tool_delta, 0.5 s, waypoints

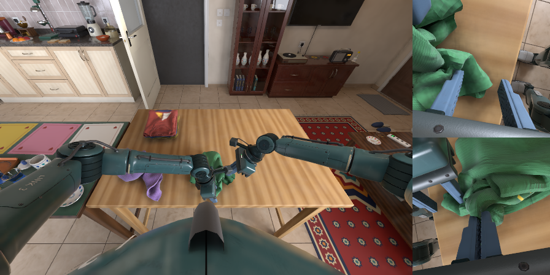R 93 546 343, -54 84 0, 7 4 100, 3. L 33 608 280, 26 96 1, 0 1 -100, 46. Base. Head 0 45. Camera 1428, 0 71 71, 100 0 0

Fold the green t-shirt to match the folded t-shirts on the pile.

R500500500500500500497 L500500506 B500500500
